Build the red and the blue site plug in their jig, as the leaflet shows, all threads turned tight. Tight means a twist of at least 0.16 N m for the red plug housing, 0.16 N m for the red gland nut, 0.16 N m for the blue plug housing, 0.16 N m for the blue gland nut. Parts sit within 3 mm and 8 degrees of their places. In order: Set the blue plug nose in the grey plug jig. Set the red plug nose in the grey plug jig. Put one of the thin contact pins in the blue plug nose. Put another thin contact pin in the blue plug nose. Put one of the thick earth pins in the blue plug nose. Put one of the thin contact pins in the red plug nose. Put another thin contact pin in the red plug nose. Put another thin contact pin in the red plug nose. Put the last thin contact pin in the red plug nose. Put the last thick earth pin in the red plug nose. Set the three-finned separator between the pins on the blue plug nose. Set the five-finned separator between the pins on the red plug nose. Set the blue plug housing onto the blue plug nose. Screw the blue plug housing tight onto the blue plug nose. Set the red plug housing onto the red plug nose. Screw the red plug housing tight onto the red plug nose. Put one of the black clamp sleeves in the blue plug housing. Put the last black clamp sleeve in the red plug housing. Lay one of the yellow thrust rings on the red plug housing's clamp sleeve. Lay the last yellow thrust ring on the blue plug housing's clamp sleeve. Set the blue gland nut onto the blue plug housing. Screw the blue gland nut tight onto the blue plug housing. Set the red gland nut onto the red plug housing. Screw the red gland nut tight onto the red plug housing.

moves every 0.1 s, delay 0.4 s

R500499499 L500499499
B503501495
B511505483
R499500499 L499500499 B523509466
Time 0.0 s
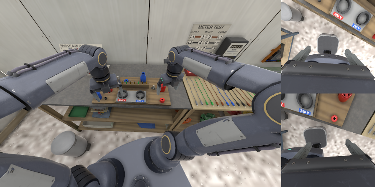C551 R540604341500600500594500533110e567529269 L460597325500600500594500533110e430527253

B534512450
B542514437
B546516431
B547516429
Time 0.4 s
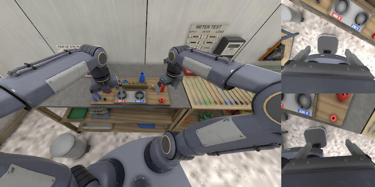C551 R539604341500600500594500533110e566529270 L459596325500600500594500533110e430527254

B546516431
B540514440
B531511453
B520507469
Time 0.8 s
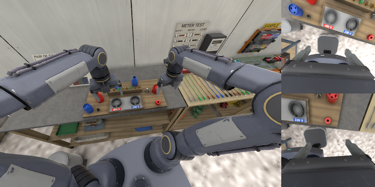C551 R540604341500600500594500533110e567529270 L460597325500600500594500533110e430527253

B508503486
hold
hold
hold
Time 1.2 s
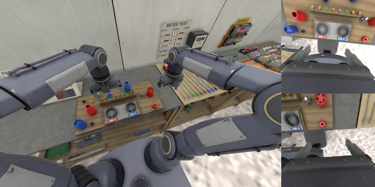C551 R540605340500600500594500533110e567529268 L460597324500600500594500533110e431527252

hold
hold
hold
hold
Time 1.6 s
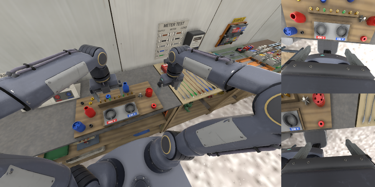C551 R540604341500600500594500533110e567529269 L460597325500600500594500533110e430527253

L489505495500500500460
L477512491
L465518487
L459523485
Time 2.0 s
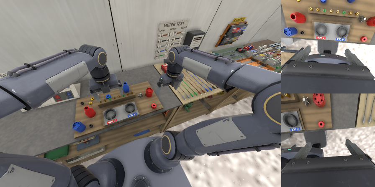C551 R540605341500600500594500533110e567529269 L460597325500600500594500533110e430527253

L456525484
L455526484
L456526484
L456527484
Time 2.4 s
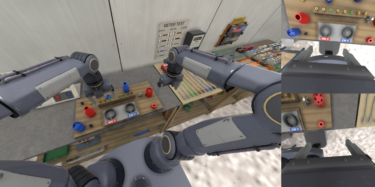C551 R540605341500600500594500533110e567529269 L447604321500600500594500533082e425527248

L455527484
L456527485
L456528484
L457527485
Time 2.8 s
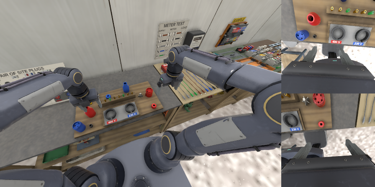C551 R540605341500600500594500533110e567529269 L429615315500600500594500533070e421528242

L458528485
L462527486
L470525489
L480519493
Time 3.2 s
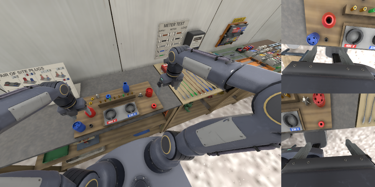C551 R540605341500600500594500533110e567529269 L410627309500600500594500533070e418529242

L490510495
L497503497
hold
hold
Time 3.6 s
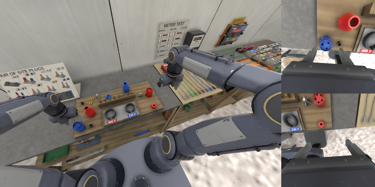C551 R540604341500600500594500533110e567529269 L398637305500600500594500533070e415530246

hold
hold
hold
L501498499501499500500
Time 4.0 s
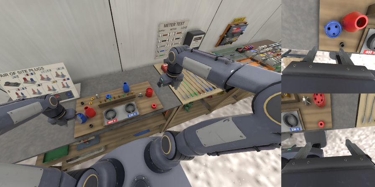C551 R540605341500600500594500533110e567529269 L397638304500600500594500533070e415530246

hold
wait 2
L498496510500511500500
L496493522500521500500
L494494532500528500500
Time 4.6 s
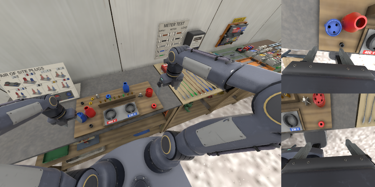C551 R540604341500600500594500533110e567529269 L397638304500600500594500534070e415530245

L494498534500529500500
L495503527500526500500
L497507517500519501500
L499505506
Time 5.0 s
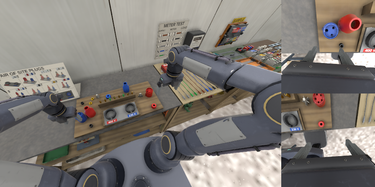C551 R540604341500600500594500533110e567529269 L396636310500600500599500516070e414532251

L500502501501503500500
hold
hold
L500506500
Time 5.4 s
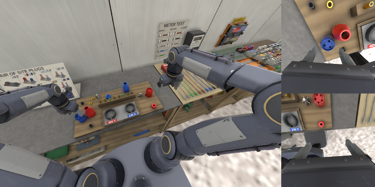C551 R540605341500600500594500533110e567529269 L394638320500600500599500483070e412534259

L500514500
L500519499
L501519499
L501517499
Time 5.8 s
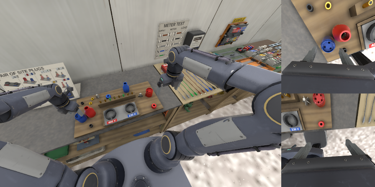C551 R540604341500600500594500533110e567529269 L394638320500600500598500482070e412535259

L500515499
L500511499
L500505499
L500501499
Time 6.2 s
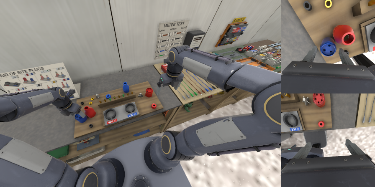C551 R540604341500600500594500533110e567529269 L394646321500600500598500482070e411537263

hold
L501500499500500500460
L501499500500500500460
L501499500500500500460
